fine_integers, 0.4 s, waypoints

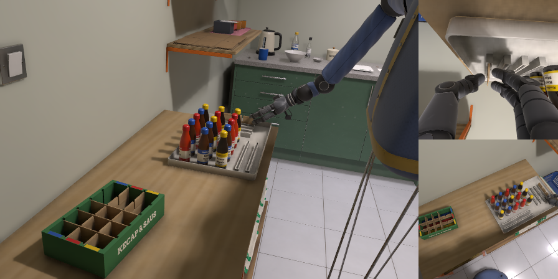R 577 -837 65, 81 5 -58, -6 100 0, 12, tips 0 -18 177, 15 16 178, -15 17 178. Base. Camera 288 879 663, 26 -88 -39, -95 -31 7
57668,-83738,6543,-616,21875,384,1199,0,-1797,17656,1517,1648,17793,-1517,1658,17767,0,0,0

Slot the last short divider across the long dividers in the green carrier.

58615,-83588,5547,-599,21871,361,40,0,-1104,17657,1517,1013,17798,-1517,1128,17772,-2,4,2
